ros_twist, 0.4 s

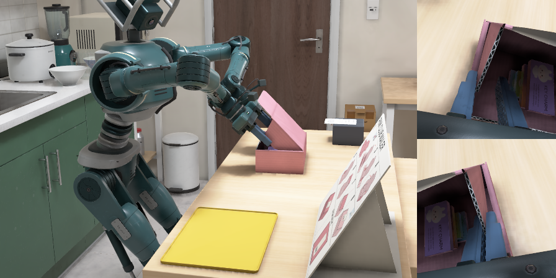R 485 -90 101, 74 1 -68, -3 -100 -5, 2. L 480 105 98, 73 2 -69, 5 -100 3, 24. Base. Camera 700 -1853 609, -22 94 -27, 98 22 -2

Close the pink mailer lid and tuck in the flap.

right_twist: {linear: {x: 0.000, y: 0.000, z: 0.000}, angular: {x: 0.00, y: 0.00, z: 0.00}}
right_gripper: {position: 0.000}
left_twist: {linear: {x: -0.108, y: 0.070, z: 0.119}, angular: {x: -0.33, y: 0.26, z: 0.39}}
left_gripper: {position: 0.069}
cmd_vel: {linear: {x: 0.000, y: 0.000}, angular: {z: 0.000}}
